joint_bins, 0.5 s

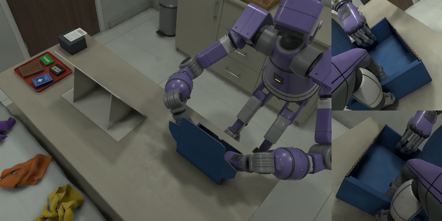R joints 74 29 -38 86 78 -86 -53, 525 -92 41, 0 0 -100, 1 100 0, 5, tips 16 22 124, 21 41 122, 6 43 123, -12 45 121. L joints 72 35 -37 93 80 -84 -48, 511 116 49, 0 -1 -100, -9 100 -1, 5, tips 15 -36 124, 21 -55 125, 4 -56 125, -13 -56 122. Torso joints 389. Base. Camera 1121 339 1121, -45 -45 -77, -73 69 3

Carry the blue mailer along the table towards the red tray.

103 139 130 189 100 143 200 0 129 127 128 128 129 128 128 127 127 128 128 127 139 127 126 105 148 105 79 0 128 128 128 128 128 128 128 128 128 128 128 128 128 128 128 128
